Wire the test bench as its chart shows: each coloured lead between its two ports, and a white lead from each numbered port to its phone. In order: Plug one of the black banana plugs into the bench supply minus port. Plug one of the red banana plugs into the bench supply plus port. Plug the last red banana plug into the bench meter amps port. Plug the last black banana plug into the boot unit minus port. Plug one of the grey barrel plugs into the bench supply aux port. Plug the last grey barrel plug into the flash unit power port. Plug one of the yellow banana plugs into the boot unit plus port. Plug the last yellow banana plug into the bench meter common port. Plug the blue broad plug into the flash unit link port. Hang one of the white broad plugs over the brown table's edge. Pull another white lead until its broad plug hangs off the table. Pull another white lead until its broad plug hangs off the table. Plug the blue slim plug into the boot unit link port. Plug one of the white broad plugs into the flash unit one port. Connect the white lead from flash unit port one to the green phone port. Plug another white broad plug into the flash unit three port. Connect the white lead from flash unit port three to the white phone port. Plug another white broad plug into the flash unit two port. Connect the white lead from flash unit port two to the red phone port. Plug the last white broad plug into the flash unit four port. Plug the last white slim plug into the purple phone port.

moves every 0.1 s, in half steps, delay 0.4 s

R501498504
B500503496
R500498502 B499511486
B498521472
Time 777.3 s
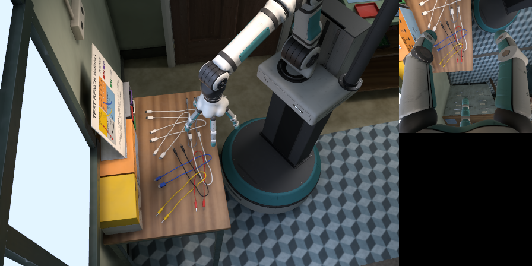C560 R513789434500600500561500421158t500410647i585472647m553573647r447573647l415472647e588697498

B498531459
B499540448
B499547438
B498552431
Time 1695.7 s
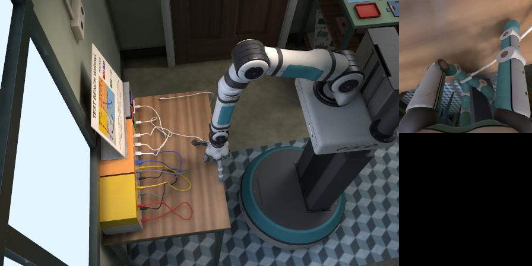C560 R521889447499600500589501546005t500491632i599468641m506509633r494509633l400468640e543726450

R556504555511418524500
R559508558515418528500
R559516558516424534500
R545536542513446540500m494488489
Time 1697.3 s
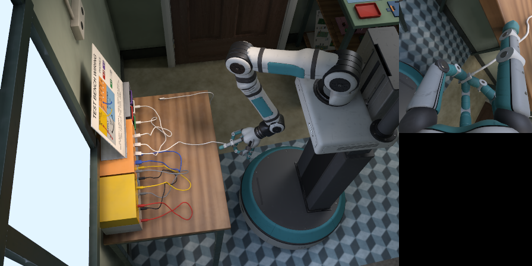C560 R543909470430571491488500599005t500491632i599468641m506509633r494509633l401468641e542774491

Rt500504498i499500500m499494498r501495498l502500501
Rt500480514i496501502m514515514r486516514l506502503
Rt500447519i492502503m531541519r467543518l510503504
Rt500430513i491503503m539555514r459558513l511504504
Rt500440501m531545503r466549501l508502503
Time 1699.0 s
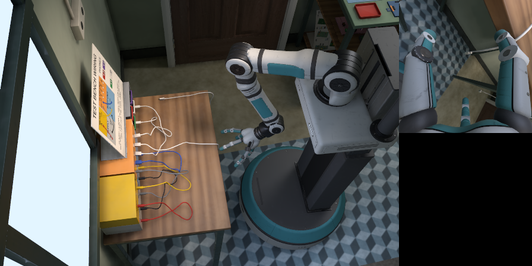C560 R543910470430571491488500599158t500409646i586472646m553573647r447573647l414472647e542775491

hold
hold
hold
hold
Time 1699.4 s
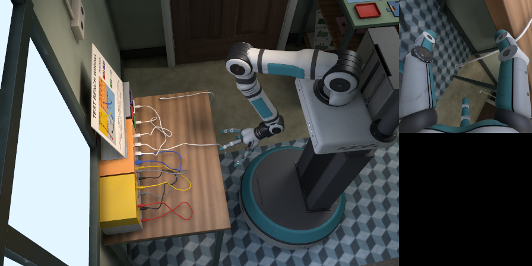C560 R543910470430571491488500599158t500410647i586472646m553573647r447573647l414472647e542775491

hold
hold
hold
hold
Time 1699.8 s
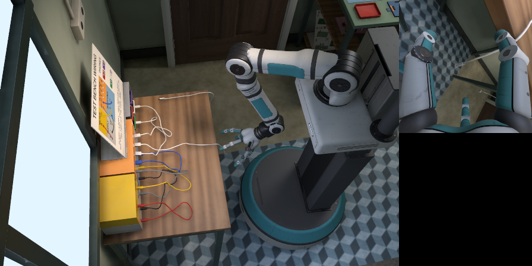C560 R543910470430571491488500599158t500410647i586472646m553573647r447573647l414472647e542775491

hold
hold
hold
hold
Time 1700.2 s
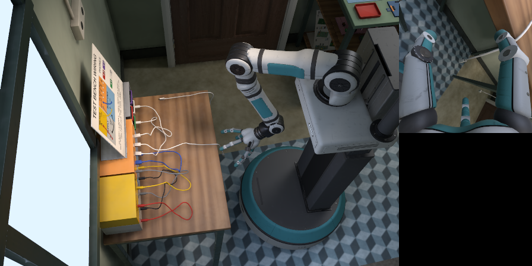C560 R543910470430571491488500599158t500410647i586472646m553573647r447573647l414472647e542775491

hold
hold
hold
hold
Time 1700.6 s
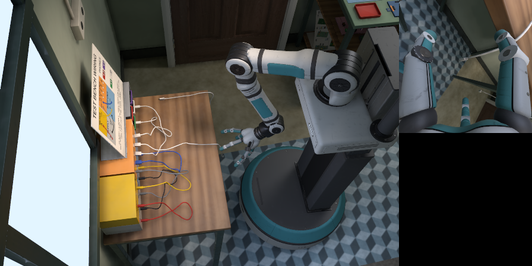C560 R543910470430571491488500599158t500410647i586472646m553573647r447573647l414472647e542775491

hold
hold
hold
R514492502t500501500i498501500m499499500r501499500l501501500
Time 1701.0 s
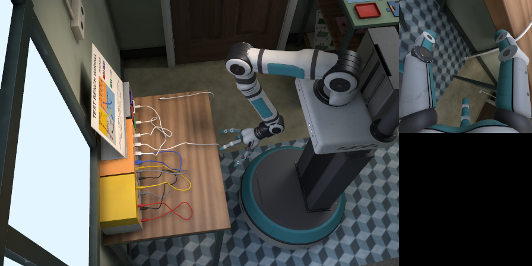C560 R543910470430571491488500599158t500410647i586472646m553573647r447573647l414472647e542775491

R526484503504496500500t500505500i495502500m497496500r503496500l505502500
R525484507518476502500t500508500i492503500m495493500r505493500l508503500
R517488508534452502500t500510500i491503500m494492500r506492500l509503500
R507496509546434502500t500510500i490503500m494492500r506492500l510503500
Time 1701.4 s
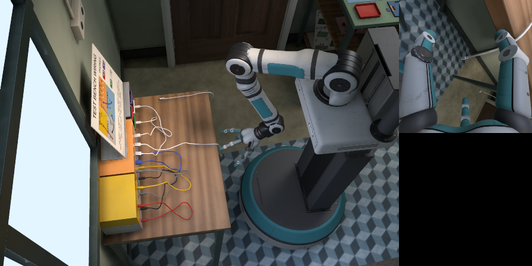C560 R543910470430571491488500599158t500410647i586472646m553573647r447573647l414472647e542775491

R499500510552426504500t500508500i490503500m494492500r506491500l510503500
R495502509554422507500t500506500i489503500m494492500r506491500l510503500
R495502509553420509500t500505500i489504500m494491500r506491500l510503500
R497502508553418513500t500506500i489504500m494491500r506491500l510503500
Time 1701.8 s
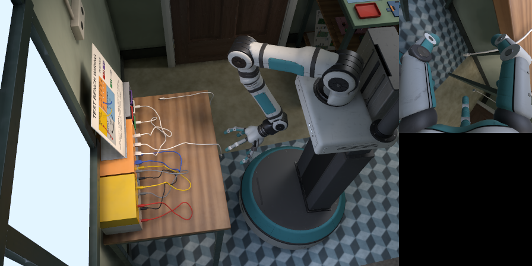C560 R547907471431572489470487595147t500418647i577475647m548566647r452566647l422475647e545773500

R497502508551418514500t500507500i489504500m494491500r506491500l510503500
R495502507549420514500t500508500i489504500m493491500r507491500l510503500
R495502507548420516500t500508500i489504500m493491500r507491500l510504500
R497502506548418518500t500508500i489504500m493491500r507491500l511504500
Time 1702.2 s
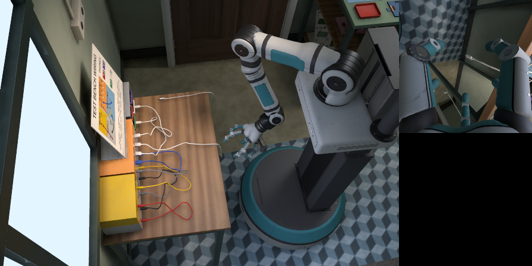C560 R547908473437575480428453551125t500427647i565479647m541556647r459556647l434479647e549769508

R497502508546418520500t500509500i488503500m493491500r507491500l511504500
R495502507546418520500t500509500i488503500m493491500r507490500l511503500
R497500506544416522500t500509500i488503500m493490500r507490500l511503500
R495500505542416521500t500510500i489504500m493490500r507490500l512504500
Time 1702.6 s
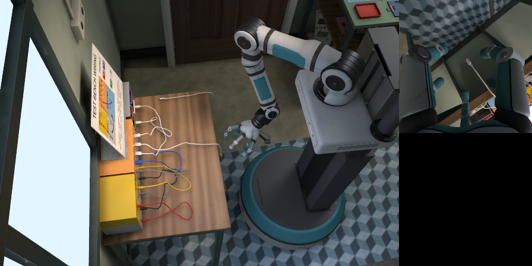C560 R546908474443577471424437482102t500436647i552483647m533546647r467545647l446482647e552765513

R495502507541416523500t500511500i489504500m493490500r507490500l512504500
R497502506539416523500t500511500i495502500m493490500r507491500l512504500
R495502505537418523500t500511499i495502499m496495499r504495499l506502499
R484508502532428520500t500511499i496501499m497495499r503496499l505502499
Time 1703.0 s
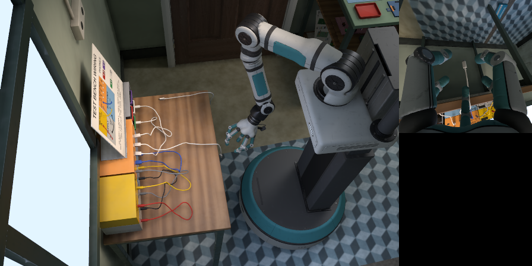C560 R545909475451580465465445424077t500447647i539487647m526535647r475535647l458486647e553762515

R476514499524444517500t500511500i496501500
R472516499513468510500t500502499i496501498m497495498r503495498l506502498
R474514497t500508496i485505493m490486493r510486493l517505493
R484508498t500501500i500500501m500500501r500500501l500500501
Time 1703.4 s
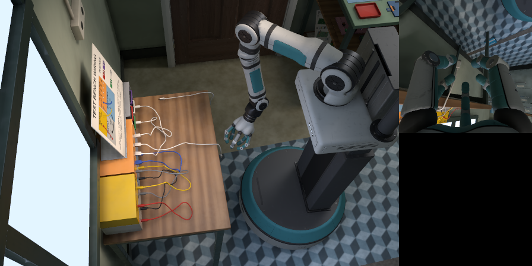C560 R544910477461583461529470409051t500460647i530490647m518525647r482524647l471491647e552758514

Rt500502501i503499502l496499502
Ri507498504
Rt500501500i498501499m499499499r501499499l502500499
Rt500502500i501500500m501502500r499502500l499499500
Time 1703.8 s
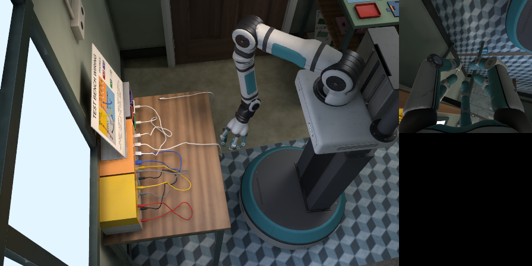C560 R538914476465585460554483418037t500469645i524492644m514519645r486519645l477493645e549760509

Rr499501500
Rt500501501l497499501
hold
R500500498
R495504493
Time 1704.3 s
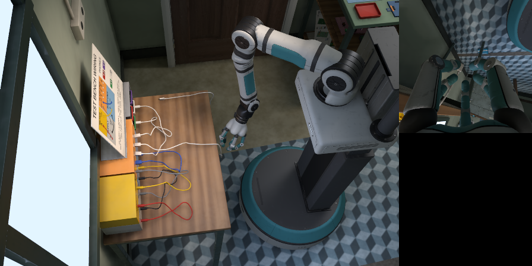C560 R537914477465585460554483417037t500472646i524492646m515520646r485520646l476492646e548760509

R490510487500500502500
R484516480498500502500
R481518477496502503500
R477518475496502503500
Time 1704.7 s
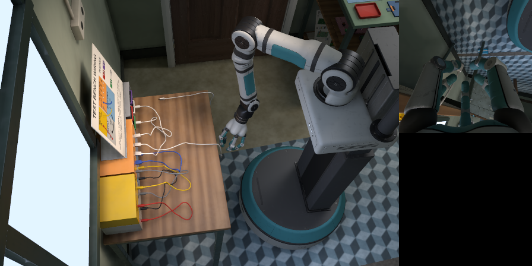C560 R537914476465585460554483417039t500472647i526492646m516522646r484522646l474491646e548760508

R479518475496500503500
R482516480
R486512484498502502500
R491506491
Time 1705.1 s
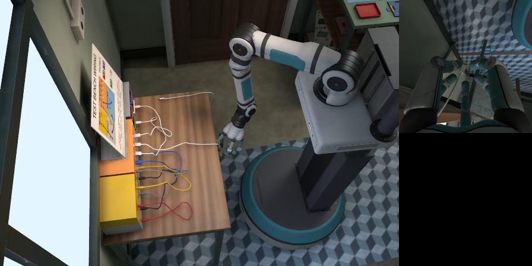C560 R533918472463583458554482417039t500472647i526492646m516522646r484522646l474491646e546764504

hold
hold
hold
hold
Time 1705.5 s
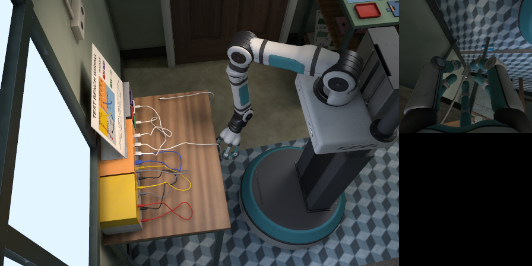C560 R529921467462582457553481417039t500472647i526492646m516522646r484522646l474491646e544769499

R503498504t500504500i498501501m498497500r502498500l503501500
R505496509t500506500i497501501m497496500r503496500l504502500
Ri496501500l504502500
R502496502t500506500i495502500m497496500r503496500l505502500
R502498500t500506500i495502500m497496500r503496500l505501500
Rt500505500i495501500m497496500r503496500l505501500
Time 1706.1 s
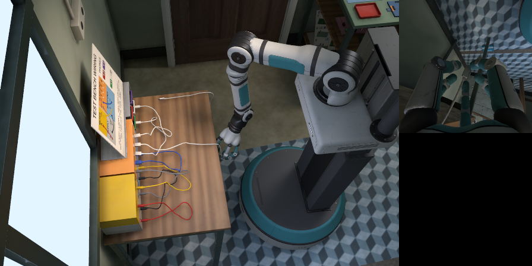C560 R529921468462582457553481417037t500474647i525492647m516522647r484521647l475492647e544769499

Rt500506500i495501500m497496500r503496500l505501500
Rt500506500i494501500m497496500r503496500l505502500
Rt500506500i495502500m497496500r503496500l505502500
Rt500506500i494502500m497496500r503496500l505502500
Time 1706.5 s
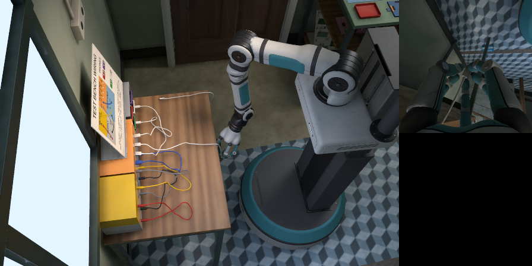C560 R529921469462582457553481417023t500482647i520494647m512516647r488516647l481494647e545769500

Rt500506500i494502500m497495500r504495500l505502500
Rt500501499i494502499m499499499r501499499l506502499
Ri493502499l501500499
Ri492503501
